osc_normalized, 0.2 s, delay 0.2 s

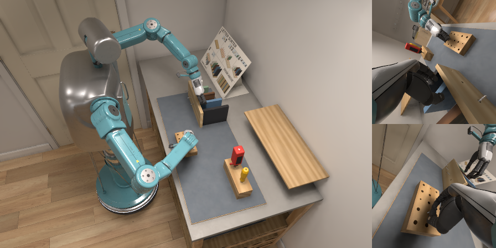R 413 -229 62, 2 4 -100, 34 94 5, 0, tips 18 37 106, 19 53 108, 7 44 67. L 555 -18 162, 32 -1 -95, 2 100 0, 36, tips 15 -22 124, 21 -72 125, 4 -73 125. Base. Camera 198 -1000 1219, 16 61 -78, 97 -26 0

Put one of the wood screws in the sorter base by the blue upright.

[0.000, 0.001, 0.050, 0.000, 0.000, 0.000, 1.00, 0.000, 0.000, 0.000, 0.000, 0.000, 0.000, 0.000, 0.000, 0.000, 0.000, 0.000, 0.000, 0.000, 0.000, 0.000, 0.25, 0.000, 0.000, 0.000, 0.000, 0.000, 0.000, 0.000, 0.000, 0.000, 0.000, 0.000, 0.000]
